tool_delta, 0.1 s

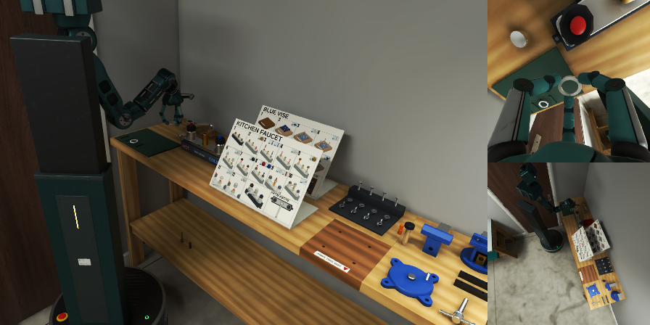R -306 640 1661, 0 100 0, -20 0 -98, 35, tips 0 -23 152, 22 13 152, -25 15 152. Base. Camera 791, 2 45 89, 100 -5 0

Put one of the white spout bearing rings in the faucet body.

R549507483500500502485t500506497i493496497m508495497 B500500500
